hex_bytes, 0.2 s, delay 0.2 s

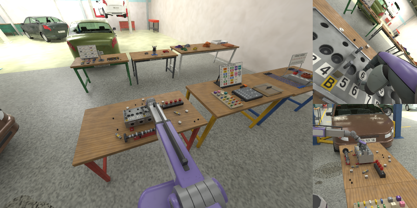R -77 773 776, 9 100 2, -31 1 95, 11, tips 17 25 122, 16 69 123, 7 33 70, -8 29 64, -18 31 56. Base. Camera 905, 0 67 75, 100 0 0

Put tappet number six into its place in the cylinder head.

6FF7756637FB81A802C797F67A880080386A8008018238417FF80C864803800841800800800
